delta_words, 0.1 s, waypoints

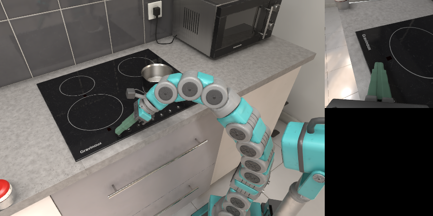R -148 607 576, -71 70 -9, -13 -1 99, 0. Camera 1545, 0 66 75, 100 0 0

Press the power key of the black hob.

R down 5 tipnear 1 tipleft 1
